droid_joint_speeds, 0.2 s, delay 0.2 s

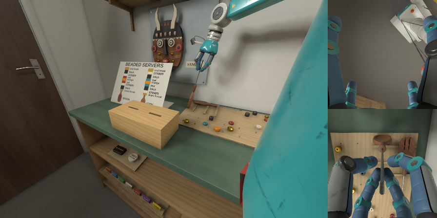R joints 81 110 -94 86 -65 65 -68, 388 -645 1043, 25 5 -97, -54 -82 -18, 12, tips 0 -18 123, 19 0 123, 0 7 124, -7 0 124. L joints 113 49 -68 78 -65 111 -30, 454 162 1274, 0 0 -100, 0 -100 0, 126, tips 0 73 123, 73 0 123, 0 -73 123, -73 0 123. Torso joints 476. Base. Head -49 26. Camera 137 -69 1101, 59 -68 -44, -75 -66 0

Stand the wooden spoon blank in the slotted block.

[0.00, 0.00, 0.00, 0.00, 0.00, 0.00, 0.00, 1.00, 0.000, 0.012, 0.000, -0.015, 0.000, 0.000, 0.000, 0.006, 0.002, 0.000, 0.000, 0.000, 0.00, 0.00, 0.00, 0.00, 0.00, 0.00, 0.00, 0.00, 0.000, 0.000, 0.000, 0.000, 0.000, 0.000, 0.000, 0.000, 0.000, 0.000, 0.000, 0.000, 0.000, 0.000, 0.000, 0.00, 0.00, 0.00]
